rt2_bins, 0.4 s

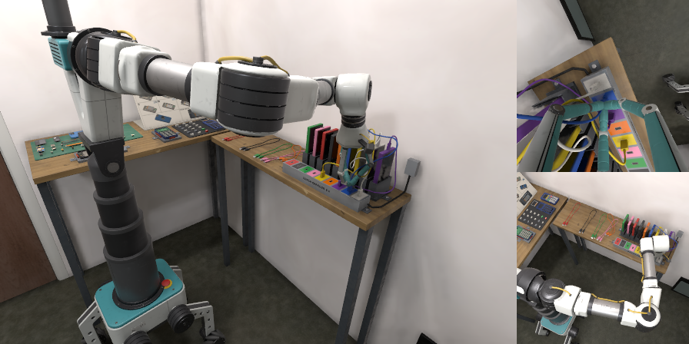R 532 -535 921, 23 2 -97, -53 84 -11, 0, tips 0 -3 199, 5 4 198, -5 4 200. Base. Camera -181 -922 1358, 58 66 -47, 75 -66 0

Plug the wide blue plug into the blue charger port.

0 128 128 128 128 128 128 221 128 110 132 142 136 132 110 138 133 128 128 128
